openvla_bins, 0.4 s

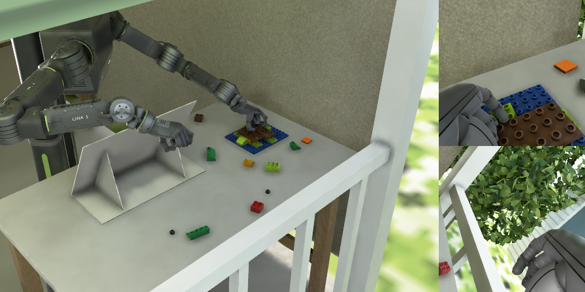R -107 8 1461, 34 79 51, 94 -28 -20, 15, tips 14 20 91, 14 59 91, 5 37 62, -8 34 55, -17 33 50. L 152 -63 2013, 28 95 14, -74 31 -59, 27, tips 14 -13 91, 14 -68 91, 5 -38 53, -8 -35 47, -18 -35 43. Base. Camera 1077, 0 -84 -55

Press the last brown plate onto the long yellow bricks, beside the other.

128 128 128 128 128 128 48 128 128 128 128 128 128 128 128 128 128 128 128 128 128 128 128 125 126 128 128 128 99 128 132 129 128 124 130 128 128 128 128 128 128 128 128 128 128 128 128
